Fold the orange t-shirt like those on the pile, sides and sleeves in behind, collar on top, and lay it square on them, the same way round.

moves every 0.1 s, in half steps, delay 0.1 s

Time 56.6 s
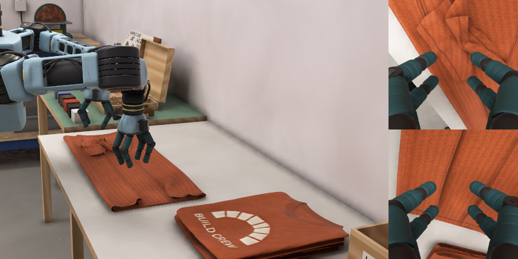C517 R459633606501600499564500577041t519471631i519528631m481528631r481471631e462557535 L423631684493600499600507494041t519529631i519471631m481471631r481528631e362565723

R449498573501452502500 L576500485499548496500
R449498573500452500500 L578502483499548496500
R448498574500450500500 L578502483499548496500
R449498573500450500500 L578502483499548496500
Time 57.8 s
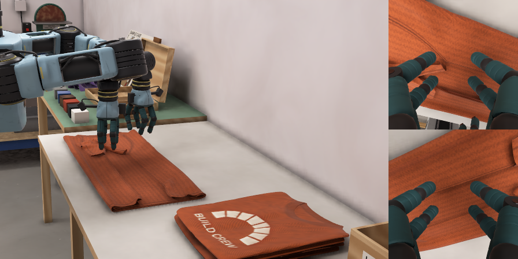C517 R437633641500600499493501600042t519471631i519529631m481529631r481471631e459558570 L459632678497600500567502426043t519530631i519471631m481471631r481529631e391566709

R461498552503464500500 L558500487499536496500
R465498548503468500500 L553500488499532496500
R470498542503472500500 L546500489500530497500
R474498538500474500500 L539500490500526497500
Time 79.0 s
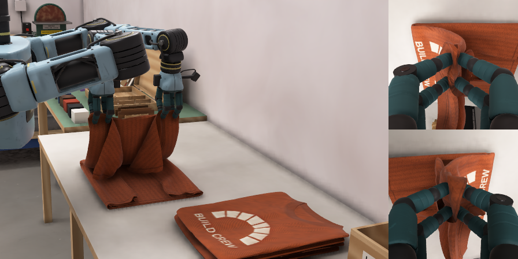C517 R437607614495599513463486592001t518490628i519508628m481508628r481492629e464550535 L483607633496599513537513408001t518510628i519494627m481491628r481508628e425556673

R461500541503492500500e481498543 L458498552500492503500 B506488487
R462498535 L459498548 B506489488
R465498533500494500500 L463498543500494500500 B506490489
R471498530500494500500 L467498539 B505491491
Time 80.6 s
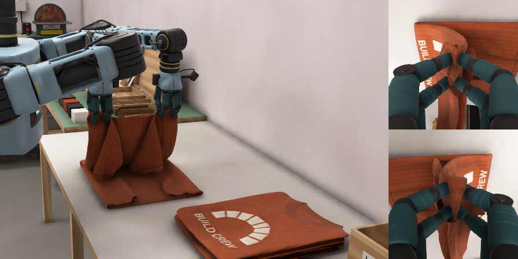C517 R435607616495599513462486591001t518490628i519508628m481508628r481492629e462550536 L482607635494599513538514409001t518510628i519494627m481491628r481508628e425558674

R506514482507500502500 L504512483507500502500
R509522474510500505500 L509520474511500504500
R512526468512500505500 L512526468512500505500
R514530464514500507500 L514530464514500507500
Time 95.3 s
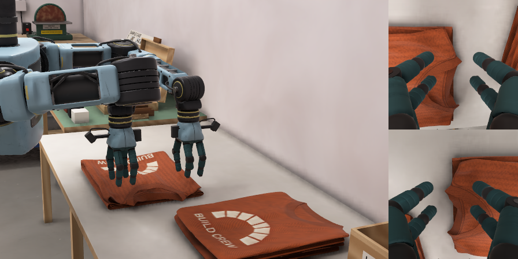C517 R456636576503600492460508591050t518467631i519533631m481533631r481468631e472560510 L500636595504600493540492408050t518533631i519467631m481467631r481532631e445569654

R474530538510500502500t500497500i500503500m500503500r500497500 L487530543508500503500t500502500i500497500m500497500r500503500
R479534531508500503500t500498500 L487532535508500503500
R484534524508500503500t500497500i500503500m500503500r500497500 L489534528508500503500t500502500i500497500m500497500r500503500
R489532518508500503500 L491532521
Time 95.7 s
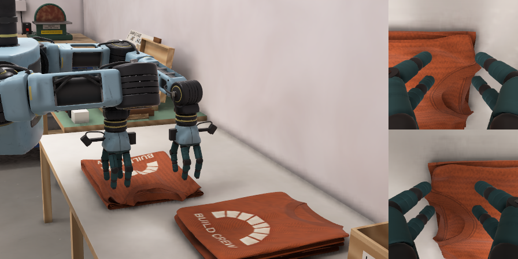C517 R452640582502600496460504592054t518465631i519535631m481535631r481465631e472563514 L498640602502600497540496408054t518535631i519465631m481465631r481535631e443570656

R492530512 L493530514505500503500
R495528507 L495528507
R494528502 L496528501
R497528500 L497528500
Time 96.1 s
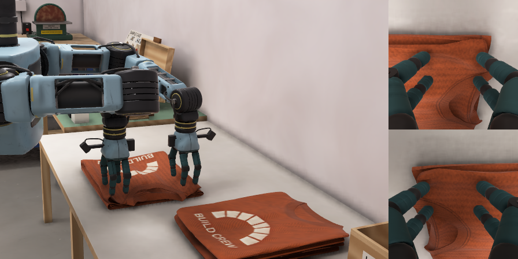C517 R451646585500600499460500592058t518463631i519537631m481537631r481463631e472567516 L497646605500600500540500408057t518536631i519463631m481463631r481537631e443572656

R499526498 L499526498
R499522498 L499522498
R499518498 L499516498
R499514498 L499512498
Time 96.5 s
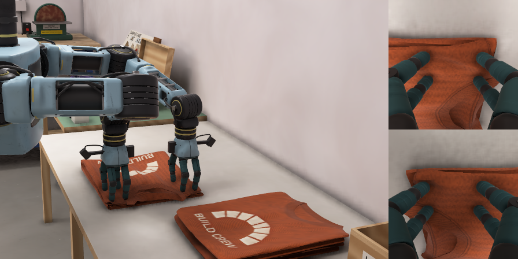C517 R451650585500600500460500592058t518463631i519537631m481537631r481463631e472569517 L497650605500600500540500408057t518536631i519463631m481463631r481537631e444574655

R499512498 L499512498
Lt501501499
hold
Ri500501500m500501501
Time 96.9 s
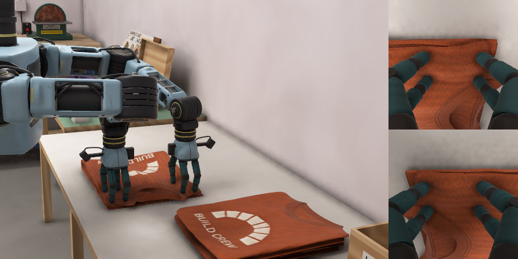C517 R450651585500600500460500592057t518463631i519537631m481537631r481463631e472570516 L497651605500600500540500408057t519537631i519463631m481463631r481537631e444574655

Lt500501500r500501500
Rt501500500
hold
Rt500503500i500496500m500496500r500504500 Lt500497501i500504500m500504500r500496500
Rt500507499i500489499m500489499r500511499 L497508500t500493500i500511499m500511499r500489499
R500510497t500511499i500482498m500483498r500518498 Lt500489499i500517498m500517498r500483498
Ri500485498r500515498 Li500515498
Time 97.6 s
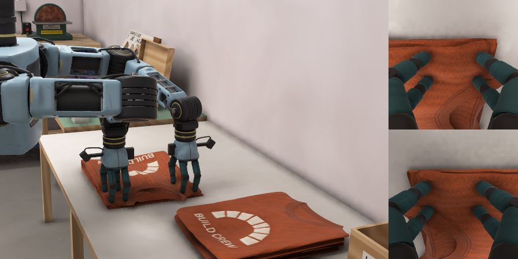C517 R450651585500600501460499592049t519467630i519533630m481533631r481468631e472570516 L497651605500600501540500408050t519533631i519467630m481467631r481532631e444574655

R499508496t500507500i500489499 Lt500492499
Rt500505500i500495500 Lt500495500i500506500
Rt500503500i500498500m500496500r500503500 Li500503500m500503500r500498500
Rt500498501i500503501m500501501r500499501 Lt500501501i500498501m500498501r500503501
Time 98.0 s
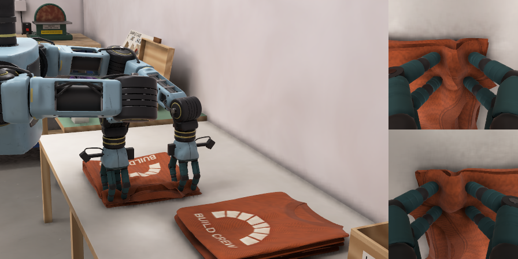C517 R450651585500600500460500592031t519476630i519522630m481524630r481476629e472570516 L497651605500600500540500408033t519525630i519477630m481477629r481522630e444575655

Rt500494501i500507501m500505501r500494501 Lt500505501i500494501m500494501r500508501
Rt500494501i500508501m500507501r500493501 Lt500506501i500493501m500493501r500509501
Rt500494500i500509501m500507501r500493501 Li500492502m500492502r500509501
Rt500495500i500508501m500507501r500494501 Lt500504501i500493502m500492502r500507501
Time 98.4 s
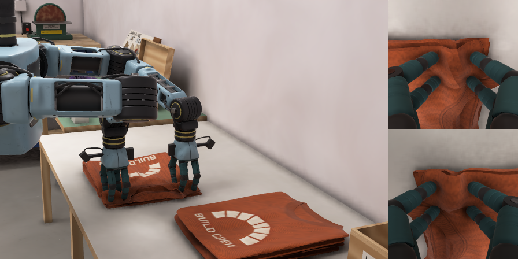C517 R450651585500600500460500592041t519470631i519527630m481527630r481471630e472570516 L497651605500600500540500408041t519530631i519472630m481473630r481529631e444575655

Ri500508501m500507501r500495501 Li500493502m500493502r500506501
Ri500507502m500507502r500495501 Lt500503500i500494501m500493501
Rt500502500i500498501m500498501r500503500 Lt500498500i500503500m500503500r500497500
Rt500509499i500486498m500487498r500514497 Lt500493498i500510498m500510498r500489498
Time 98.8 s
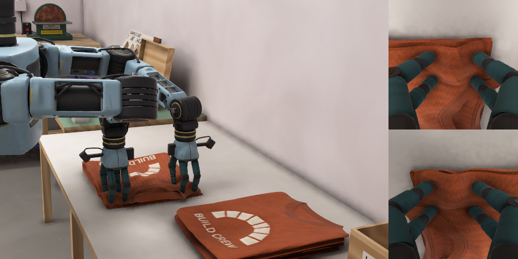C517 R450651585500600500460500592046t519468631i519531631m481530631r481469631e472570516 L497651604500600500540500408046t519532631i519470631m481470631r481532631e444574655

Rt500516497i500476494m500477494r500524494 Lt500488498i500518496m500518496r500481496
Rt500517496i500474492m500474492r500526492 Lt500486496i500521494m500521494r500479494
Ri500482494m500481494r500518494 Lt500487497i500519495m500518495r500482495
R500506497t500506500i500493499m500491499r500509499 Lt500492499i500510498m500509498r500492498
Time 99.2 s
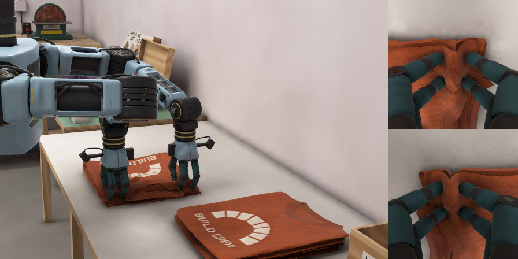C517 R450651585500600500460500592013t519483628i519511627m481513627r481486627e472570517 L497651605500600500540500408019t519520628i519485628m481486627r481515628e444575655

Rt500503501i500497501m500495500r500505500 Lt500496501i500505500m500504500r500496500
Rt500498502i500503502m500502502r500499502 Lt500501502i500498502m500498502r500502502
Rt500494502i500510503m500509503r500492503 L499506498500500500500t500505502i500492503m500491503r500508503
Rt500492502i500512503m500511503r500490503 Lt500506502i500490503m500489503r500509503
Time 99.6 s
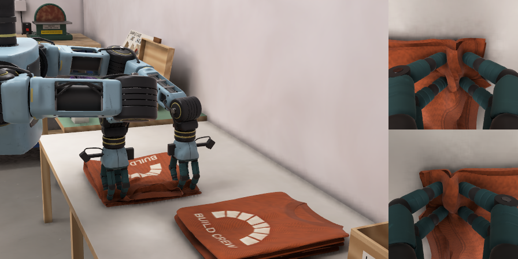C517 R450651585500600500460500592017t519481630i519515629m481516629r481483629e472570517 L497651605500600500540500408020t519520630i519484629m481484629r481517629e444574655

Rt500493501i500513502m500511502r500490502 Lt500506501i500490502m500489502r500509502
Rt500494501i500511502m500510501r500491501 Lt500505501i500491502m500490502r500508501
Rt500495501i500510502m500509502 Lt500504501i500492502m500491502
Rm500508502r500494501 Lt500503501i500493502
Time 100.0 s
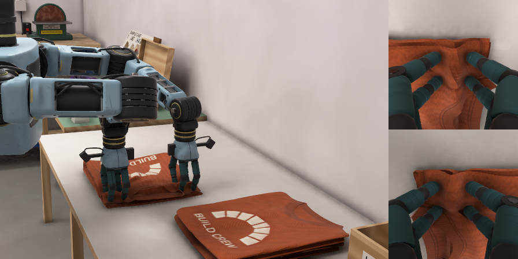C517 R451651585500600500460500592032t519475631i519524630m481523630r481476631e472570517 L497651604501600500540500408032t519525631i519477631m481477630r481525631e444574655

Rt500502500i500498500m500498500r500504500 Lt500498500i500502500m500502500r500496499
Rt500510498i500487497m500487497r500515497 Lt500492498i500512497m500511497r500487497
Rt500516495i500477492m500478492r500524492 Lt500487496i500519494m500519494r500480494
Rt500515495i500477492m500477492r500523491 Lt500488496i500519494m500519494r500481494
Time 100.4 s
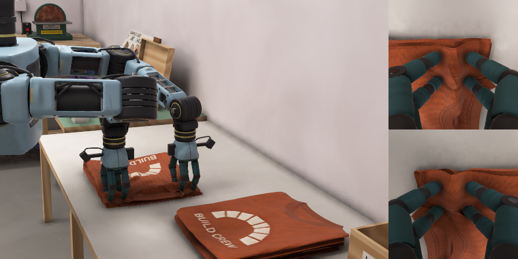C517 R450651585500600500460500592018t519482629i519516629m481516629r481483629e472570517 L497651605500600500540500408021t519520630i519482629m481482629r481517629e444575655

Rt500511496i500484494m500483494r500517493 Lt500488497i500518494m500518494r500483494
Rt500505499i500493498m500491498r500509498 Lt500493499i500510497m500510497r500490497
Lt500493499i500510497m500511497r500489497
Rt500504500i500494499m500493499r500507499 Li500509497m500509497r500490497
Rt500509497i500486495m500485494r500514494 Lt500490497i500515494m500515494r500485494
Rt500511496i500485494m500484493r500516493 Lm500515494
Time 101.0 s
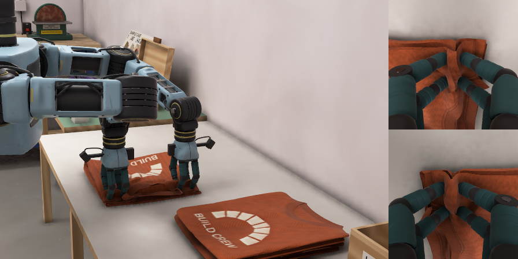C517 R450651585500600500460500592010t519486629i519511628m481512629r481488628e472570517 L497651605501600500540500408010t519514629i519488628m481488629r481512629e444574655

Rt500517493i500476488m500475487r500525487 Lt500485494i500523489m500523489r500477489
Ri500476487 Lt500484493i500524488m500524488r500476488
Rt500519491i500472484m500472483r500527484 Lt500481491i500528484m500529483r500471483
Rt500519491i500471483m500471483r500528483 Lt500480490i500529483m500530482r500470482
Rm500471482 Li500529482r500470481
Rt500520490
hold
Ri500471482
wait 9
R499500498 L497498500
R499492498e502488499 L497490500
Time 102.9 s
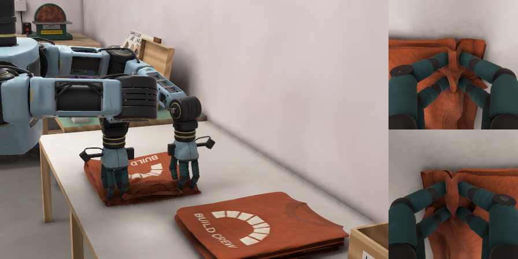C517 R450651585500600500460500592007t519487629i519511628m481510628r481490628e472570517 L497651605501600500540500408007t519513629i519489628m481489629r481512629e444574655

R499484496 L499484498
R497478497 L499478498r500469481
R496468498m500471482r500528482 L497468500
R496460501 L496458501
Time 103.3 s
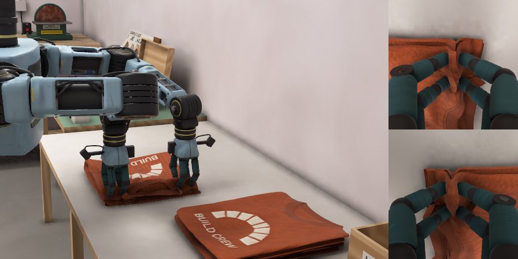C517 R451649585500600500460500592007t519487629i519510628m481510628r481490628e472567516 L497649605500600500540500408007t519512629i519490628m481490628r481512629e443573656

R496454501 L494452502i500529482
R494452502 L494450502
R494450502 L494450502
R494450502 L494448502
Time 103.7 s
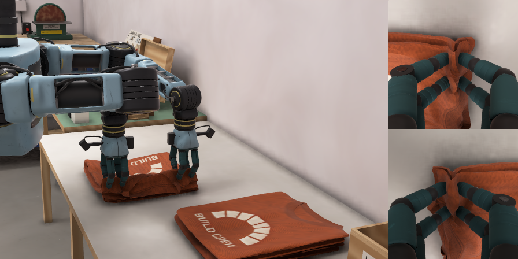C517 R450641585500600500460500592007t519487629i519510628m481510628r481490628e472564516 L496641605500600500540500408007t519512629i519490628m481489629r481512629e442570658

R494446500500498500500 L494446502500498500500
R496444495500496500500 L493442501500496500500
R496440493 L493440501500494500500
R495440491500494500500e498468486 L493438501e495470504
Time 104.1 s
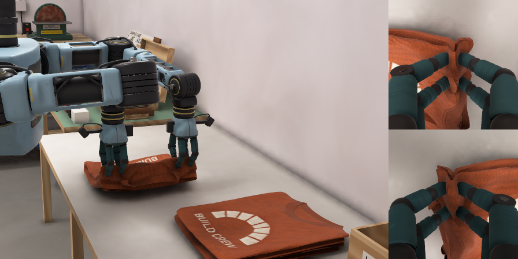C517 R450633586500600500459500591007t519487629i519510628m481510628r481490628e472560514 L495633606501600500541500409007t519512629i519490628m481489629r481512629e441566659

R495438491500494500500 L491438502501494502500e494470505
R495442491500494500500 L491442502501494502500e497470500
R496458493 L493458501
hold
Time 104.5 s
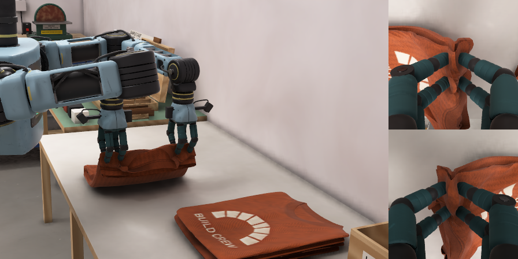C517 R449623584500600500456500590007t519487629i519510628m481510628r481490628e471555512 L494623606500600500544500410006t518512629i519490628m481489629r481512629e440561660

L497490497
hold
hold
hold
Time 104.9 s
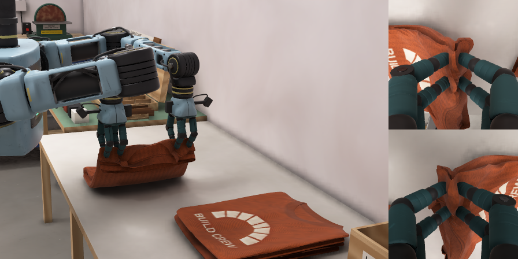C517 R449621584500600500456500590007t519487629i519510628m481510628r481490628e471555512 L494621606500600500544500410006t518512629i519490628m481489629r481512629e440561660

hold
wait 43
R498476491500496500500 L496476498500496500500
R498452486500492500500 L493454495500494500500
R499434480500490500500 L492434494500490500500
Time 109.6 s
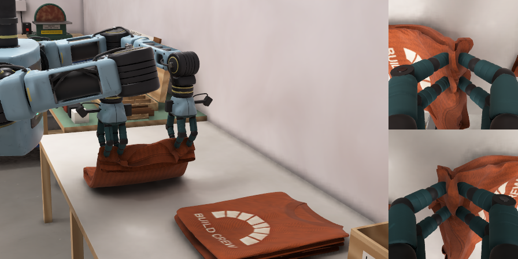C517 R449618583500600500455500589007t519487629i519510628m481510628r481490628e471554511 L494618606500600500546500411006t518512629i519490628m481489629r481512629e440560660

R499430477500490500500 L489428494500490500500
R499428477500490500500 L489426494500490500500
R498430476500488500500 L489428494500490500500
R501434470499486498500e494470471 L489434491499486498500
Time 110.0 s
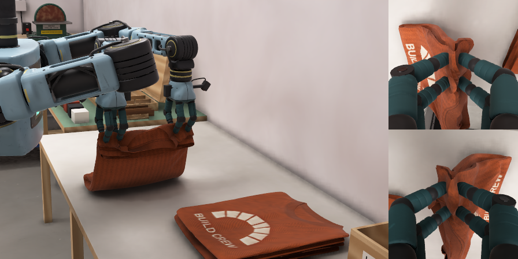C517 R449607580500600500450500586007t519487629i519510628m481510628r481490628e470549507 L493607606500600500551500414006t518512629i519490628m481489629r481512629e439555660

R501442462496482498500 L485442486496482498500
R503446455495480497500 L483446483496480498500
R502450453495478497500 L480450483496478498500
R504450452495478497500 L482448482496478495500
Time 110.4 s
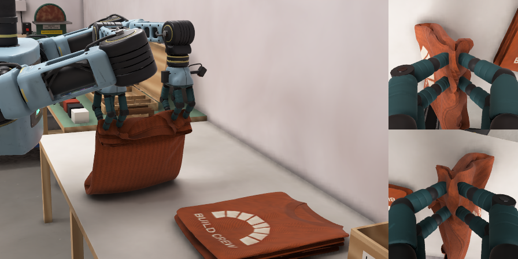C517 R450598574502600499441502580007t519488629i519510628m481510628r481490628e469545501 L490598603502600498559497419006t518512629i519490628m481489629r481512629e438551660

R504450452495478497500 L482448482496478495500
R505450454495478497500 L482448482495478497500
R505450454495478497500 L480450483495478497500
R507458449493476495500 L476458481495474497500
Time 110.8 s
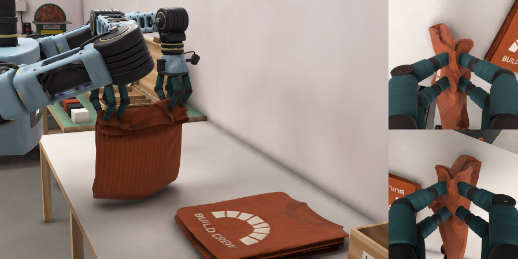C517 R451591567504600497432505574007t519488629i519510628m481510628r481490628e469544496 L488591601504600496567494426006t518512629i519490628m481490629r481512629e437549660

R509468443493472495500 L473468478496472495500
R509474440495470494500e488498447 L468474475496470495500
R510478438496468495500e486500444 L468476472496468495500
R510478438496468495500e480492440 L467476471496468495500
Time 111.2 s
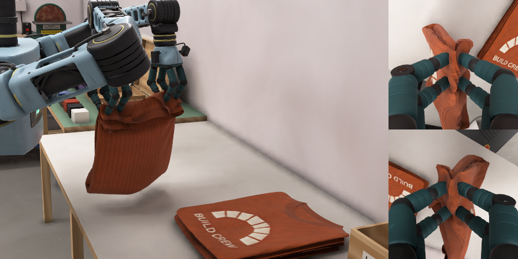C517 R453585557508600495421509561006t519488629i519510628m481509628r481490628e467543487 L483585597508600494579490440006t518512629i519490628m481490629r481512629e435545661

R512478440495468494500r500529482e475486440 L467478471496466495500
R513478441495468494500e473488441 L464478470496468495500
R513478441495468494500e469490440 L464478470496468495500t501481490
R514478443496468495500e466492439 L463478469498468494500
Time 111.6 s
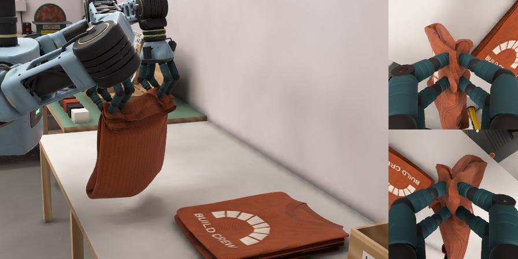C517 R456582547512599495412513545006t519488628i519510628m481510629r481491628e462541476 L478581592512599494588487455006t518512629i519490628m481490628r481511629e434542660

R514478443496468495500e468498441 L464478467499468496500
R513482444498468494500 L462482464499468496500
R513488444498468494500 L460488460499468496500
R513494444498468494500 L459494459499466496500
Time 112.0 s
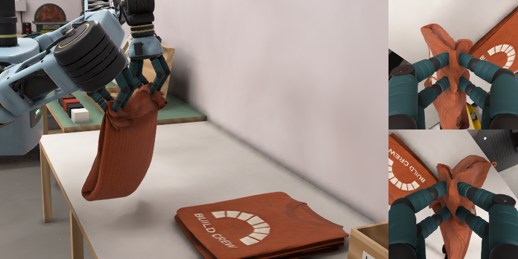C517 R458579539515599496406515530006t519488628i519510628m481510629r481491628e458541469 L473579587515599496594484470005t518512628i519491628m481490628r481511629e434539658

R513494444498468494500 L458496457499468496500
R513496444498468494500 L458496454497468497500
R511494446498468494500 L457494453498468494500
R513496447498468494500 L457496453499468496500
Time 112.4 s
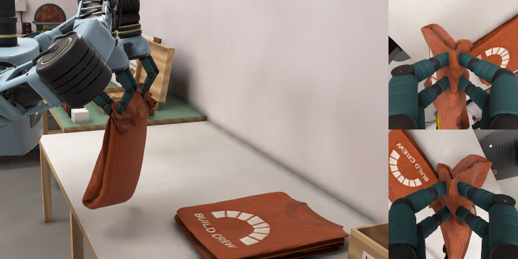C517 R461578529519598499402519511006t520488628i519510628m481510629r481491628e452547457 L466578579519598498598481489005t518512628i519491628m481490628r481511629e435534653

R512496450498468494500 L457496453499468496500e500464457
R512496450499468496500 L457496450499468496500
R512494453499468496500 L458496451499468496500
R505496459499474496500 L461496457499472496500
